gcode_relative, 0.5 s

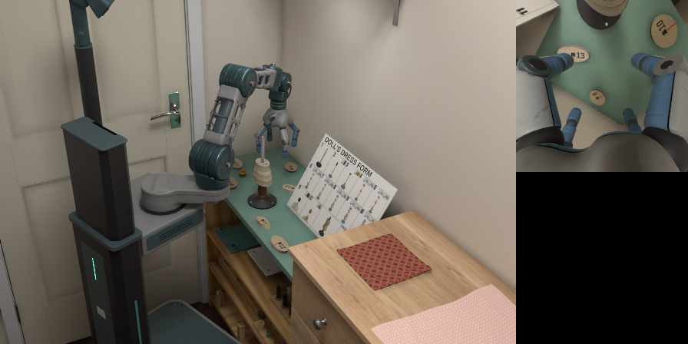R 588 -19 163, -1 0 -100, 40 91 0, 119, tips 0 -69 157, 70 0 157, 0 69 157, -69 0 157. Base. Camera -1000 -1467 1300, 62 60 -50, 70 -71 0

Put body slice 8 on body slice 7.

G91 G1 X61.7 Y38.6 Z-92.1 A-0.1 B0.2 C22.8 S119.3
